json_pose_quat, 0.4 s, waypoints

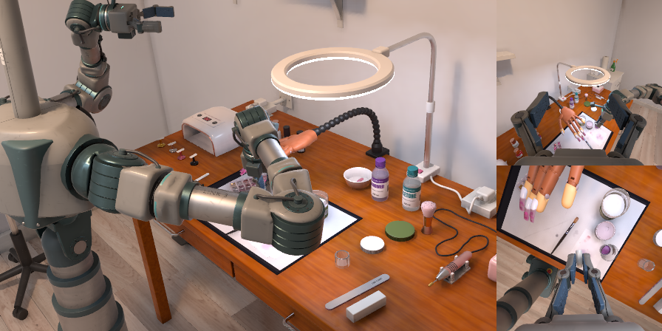R 424 -246 161, 26 17 -95, 36 -93 -6, 11. L 409 5 553, 54 -84 -7, -84 -54 -4, 96. Base. Camera -427 -1076 915, 60 62 -50, 67 -73 -10
{"right": {"position": [0.424, -0.246, 0.161], "rotation": [0.060, -0.971, -0.179, -0.146], "gripper": 0.011}, "left": {"position": [0.409, 0.005, 0.553], "rotation": [0.314, 0.637, -0.362, 0.604], "gripper": 0.096}, "base": [0.000, 0.000, 0.000]}

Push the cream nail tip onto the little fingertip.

{"right": {"position": [0.441, -0.208, 0.177], "rotation": [0.057, -0.986, -0.014, -0.158], "gripper": 0.010}, "left": {"position": [0.410, 0.005, 0.553], "rotation": [0.315, 0.637, -0.361, 0.604]}}
